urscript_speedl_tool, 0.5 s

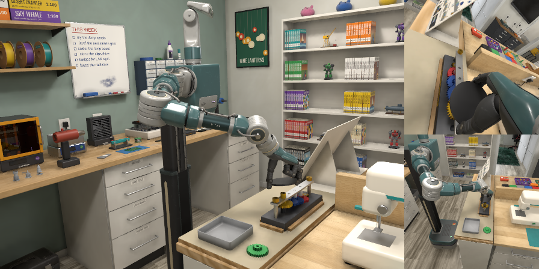R 249 399 1076, 0 100 0, 94 0 35, 86, tips 15 -4 125, 24 100 125, 6 94 126, -11 43 56, -22 42 51. Base. Camera 550, -1 20 98, 100 5 0

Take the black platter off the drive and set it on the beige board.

speedl(in_tool([0.070, -0.096, 0.017, 0.02, 0.00, 0.55]), a=5)
rq_move(69)
set_thumb([0.000, 0.000, 0.000])
set_index([0.000, 0.000, 0.000])
set_middle([0.000, 0.000, 0.000])
set_ring([0.000, 0.000, 0.000])
set_little([0.000, 0.000, 0.000])
set_base([0.000, 0.000, 0.000])
